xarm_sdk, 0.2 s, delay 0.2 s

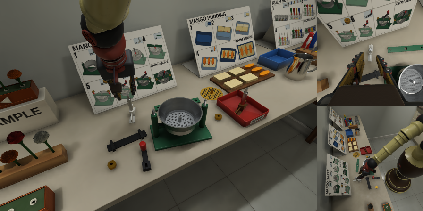R 756 121 162, 43 -8 -90, -21 -98 -1, 38. Base. Camera 256 168 506, 72 -24 -65, -37 -93 -7
arm.set_servo_cartesian([755.9, 121.3, 162.1, -179.6, -26.2, -12.0])
arm.set_gripper_position(243)
base.move(0.0, 0.0, 0.0)

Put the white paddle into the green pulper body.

arm.set_servo_cartesian([766.0, 118.1, 144.5, -179.6, -26.2, -12.1])
base.move(-0.1, 0.1, 0.0)
